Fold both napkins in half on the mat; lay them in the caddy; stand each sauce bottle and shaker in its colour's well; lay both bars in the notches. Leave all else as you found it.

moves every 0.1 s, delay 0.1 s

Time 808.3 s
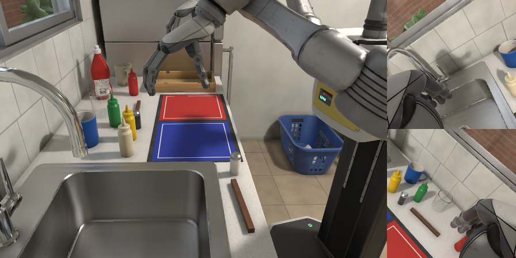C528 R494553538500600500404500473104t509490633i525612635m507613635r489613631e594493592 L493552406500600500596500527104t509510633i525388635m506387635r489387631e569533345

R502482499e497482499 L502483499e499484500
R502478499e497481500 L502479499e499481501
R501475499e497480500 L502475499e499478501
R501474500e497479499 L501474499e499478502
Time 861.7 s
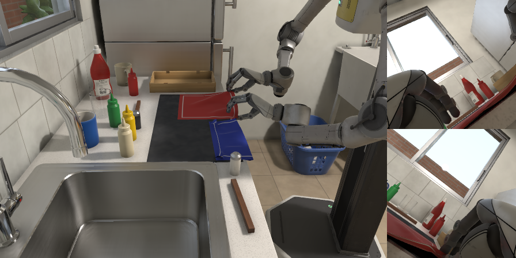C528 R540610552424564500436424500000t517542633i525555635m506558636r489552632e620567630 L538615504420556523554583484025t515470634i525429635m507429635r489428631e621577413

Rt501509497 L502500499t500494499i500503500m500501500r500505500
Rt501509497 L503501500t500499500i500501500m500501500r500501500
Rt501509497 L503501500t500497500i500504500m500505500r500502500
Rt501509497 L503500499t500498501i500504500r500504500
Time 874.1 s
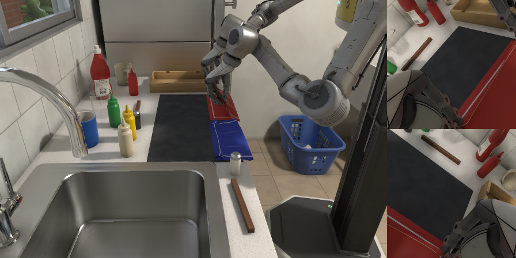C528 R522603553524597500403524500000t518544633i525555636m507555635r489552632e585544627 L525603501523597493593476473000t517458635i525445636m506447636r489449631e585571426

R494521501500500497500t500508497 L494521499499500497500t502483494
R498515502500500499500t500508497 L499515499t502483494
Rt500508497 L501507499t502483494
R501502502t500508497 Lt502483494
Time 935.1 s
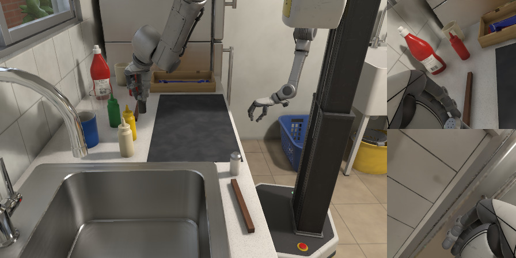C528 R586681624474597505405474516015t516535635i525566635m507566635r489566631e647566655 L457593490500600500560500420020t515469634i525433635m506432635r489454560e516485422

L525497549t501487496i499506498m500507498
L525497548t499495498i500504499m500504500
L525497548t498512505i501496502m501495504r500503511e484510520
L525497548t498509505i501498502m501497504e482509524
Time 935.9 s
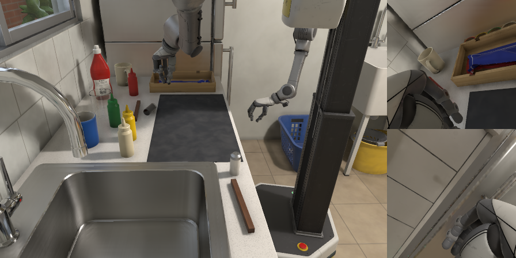C528 R586681624474597505405474516015t516535635i525566635m507566635r489566631e647566656 L474591527500600499560499420003t517460635i526440636m507441636r489457571e505492434

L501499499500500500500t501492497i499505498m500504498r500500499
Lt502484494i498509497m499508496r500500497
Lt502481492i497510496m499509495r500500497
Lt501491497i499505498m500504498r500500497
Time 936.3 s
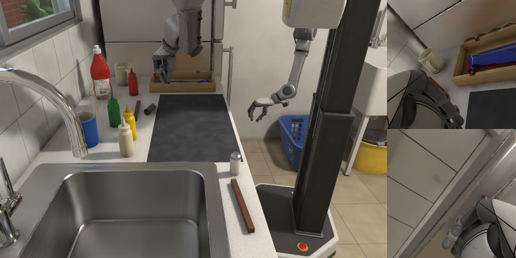C528 R586681624474597505405474516015t516535635i525566635m507566635r489566631e647566656 L474591527500600500560499420000t518454634i526444635m507446635r489457570e505492435

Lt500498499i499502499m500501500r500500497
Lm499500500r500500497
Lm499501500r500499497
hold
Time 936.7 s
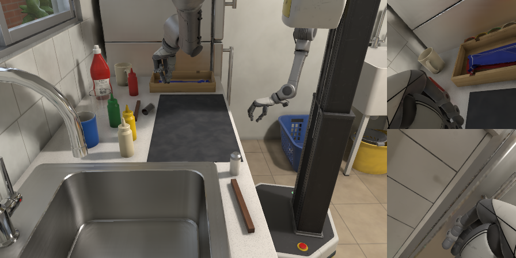C528 R586681624474597505405474516015t516535635i525566635m507566635r489566631e647566656 L474591527500600500560499420000t518454634i526444635m507446635r489457566e505492435

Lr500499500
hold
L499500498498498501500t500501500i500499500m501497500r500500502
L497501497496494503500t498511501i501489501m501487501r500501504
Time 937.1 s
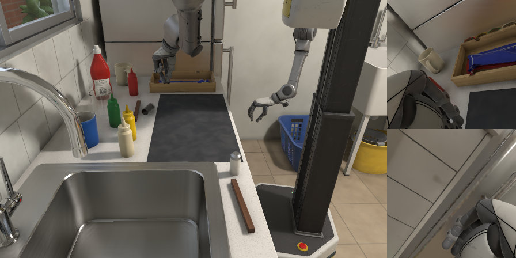C528 R586681624474597505405474516015t516535635i525566635m507566635r489566631e647566656 L474591527500600500560499420000t518454634i526444635m506446635r489455565e505492435

L494502496494491505500t497520501i502482501m501479501r500501506
L492503494492488506500t497519500i500482500m500481500
L490504494490487507500i499489499
L489504494490486508500
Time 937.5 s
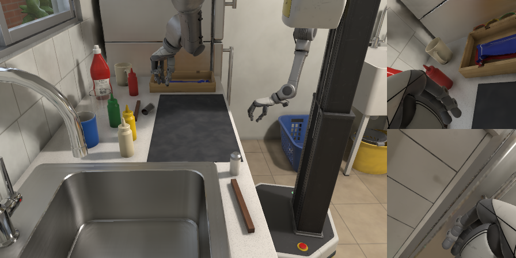C528 R586681624474597505405474516015t516535635i525566635m507566635r489566631e647566656 L471592524495599491570497429029t515472635i527427636m507427636r489457570e504493437

L489503494490486508500
L489503493489486508500m500499500e488505524
L489504493489486508500e487505528
L489504493489486508500
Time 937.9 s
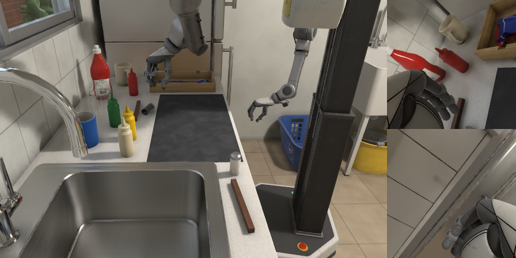C528 R586681624474597505405474516015t516535635i525566635m507566635r489566631e647566655 L466594521488596474584496446037t514476634i526423635m507423635r489456571e499496445

L489504493490486508500
L489504494490487507500
L493509496492490505500
L496513497495494504500
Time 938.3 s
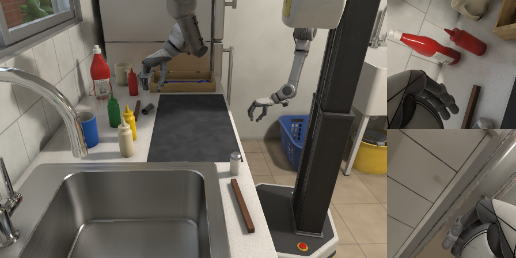C528 R586681624474597505405474516015t516535635i525566635m507566635r489566631e647566656 L460596517486589457594498465038t514476634i526423635m507422635r489456571e495499456

L499511498
L500505499499499501500
L501500499
hold
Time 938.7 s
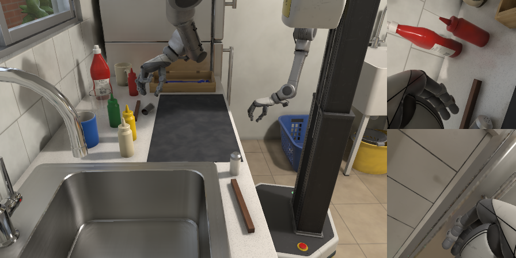C528 R586681624474597505405474516015t516535635i525566635m507566635r489566631e647566656 L459600516485587452596500470038t514476634i526423635m507422635r489456571e494504460

hold
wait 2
L501499498
hold
hold
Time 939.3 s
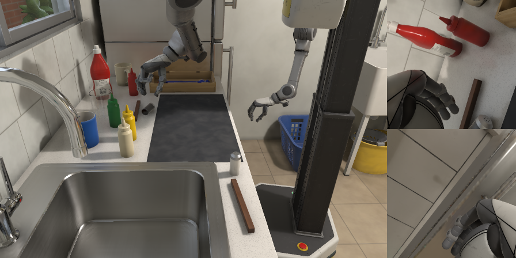C528 R586681624474597505405474516015t516535635i525566635m507566635r489566631e647566656 L459600516485587452596500470038t514476634i526423635m507422635r489456571e494504460

L500509498500501500500e500504502
L499519497e501511503
L499520497500501500500e502514502
L500518496e502512501
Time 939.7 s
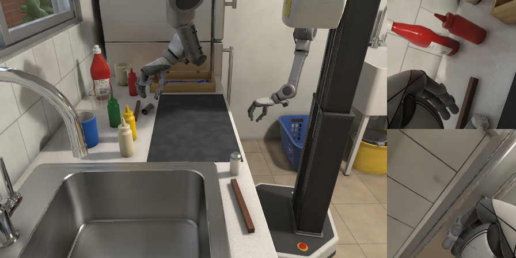C528 R586681624474597505405474516015t516535635i525566635m507566635r489566631e647566656 L458604516485587452595500470038t514476634i526423635m507422635r489456571e494506460

L500515496e502510500
L500513495e502508499
L499510495e502506498
L500509495e502507499
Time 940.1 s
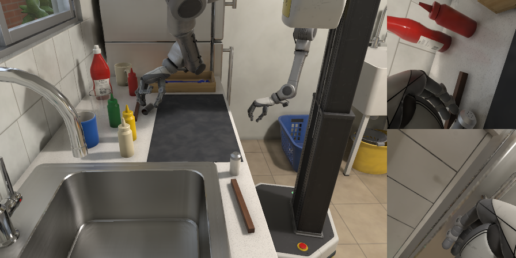C528 R586681624474597505405474516015t516535635i525566635m507566635r489566631e647566656 L458611514485586452595500469038t514476634i526423635m507422635r489456571e495511461

L500506497e501504500
Le500500500
hold
Lt500498500i500501500m500501500
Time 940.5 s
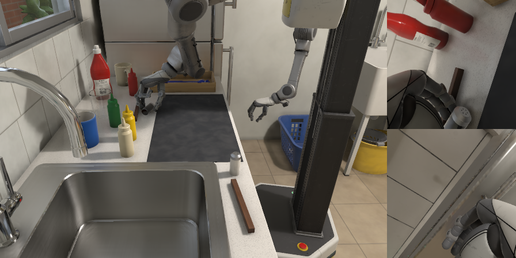C528 R586681624474597505405474516015t516535635i525566635m507566635r489566631e647566656 L458614513485587452595500469038t514476634i525423635m507422635r489456571e496512461

Lt501495500i500504500m500505500
hold
Lt501496500i500504500m500505500
Lt501497500i500504500m500505500
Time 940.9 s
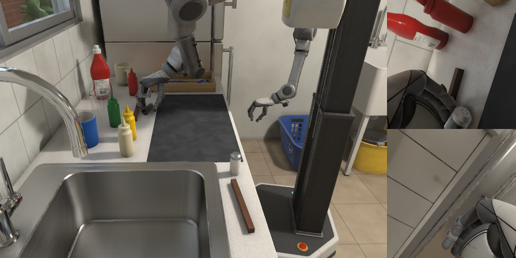C528 R586681624474597505405474516015t516535635i525566635m507566635r489566631e647566656 L457614513485587452595500469029t515472634i525427635m507427635r489456571e496512461

Lt500497500i500504500m500505500
Lt500501500i500504500m500502500
L501500499500501500500t500499500i500501500
Lt501490498i500503499m500504498r500500499
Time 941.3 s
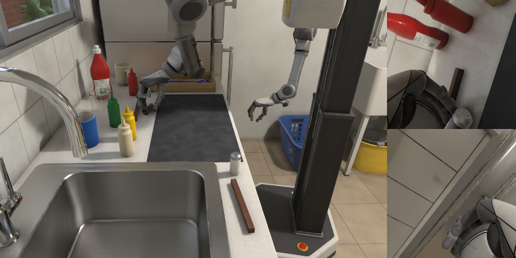C528 R586681624474597505405474516015t516535635i525566635m507566635r489566631e647566656 L457614513484587452595500469026t515472634i526430636m507430636r489456571e496512461

Lt502482495i499506498m500507497r500500497
Lt502478493i499509497m499510496
Lt502480494r500500497
Lt502480494i499511497m499511496r500500497
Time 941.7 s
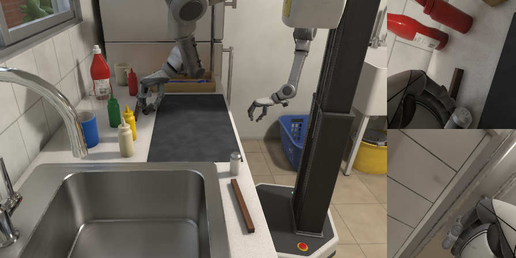C528 R586681624474597505405474516015t516535635i525566635m507566635r489566631e647566656 L457614513484587453595500468022t515468634i526430635m507431635r489456568e496512460

Lt502480494r500500497
Lt501480494r500499497
L501499499t501480494r500499497
L501493499t501480494i498510497m500510496r500499497
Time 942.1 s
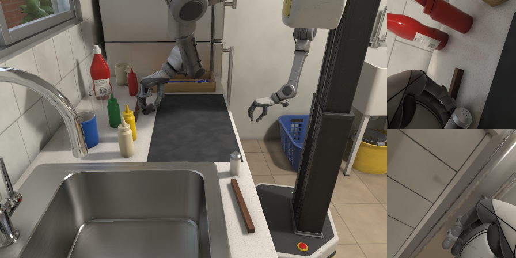C528 R586681624474597505405474516015t516535635i525566635m507566635r489566631e647566656 L457614513484587453595500468022t515469634i526431635m506431635r489456564e496512460

L501487499501500500500t501480494r500499497
L502486500504500499500t501479494
L503489501507500498500t501480494r500499499
L504491501510500497500t501480493r500499499
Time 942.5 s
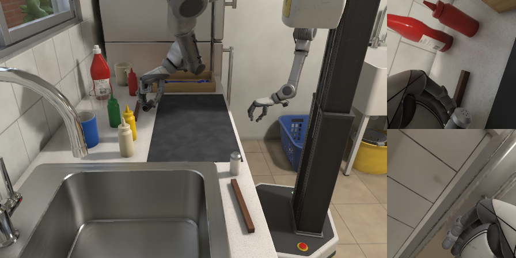C528 R586681624474597505405474516015t516535635i525566635m507566635r489566631e647566656 L458609513485589456595500468022t515469634i525431635m507431635r489454561e496510458

L505493501513500497500t501480493e506492480
L505493501514500497500t501480493e508494478
L505493501515500496500t501480494e510496476
L506495501515500496500t501480494
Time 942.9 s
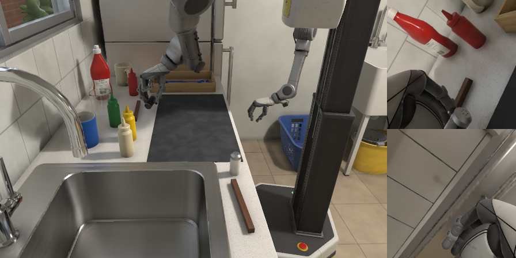C528 R586681624474597505405474516015t516535635i525566635m507566635r489566631e647566656 L460607515489596474595502468022t515469634i525431635m507431635r489454560e499507449

L505496500515500496500t501480494
L505496500514500496500t501480494
L505495501515500496500t501480494
L506497501515500496500t501480494
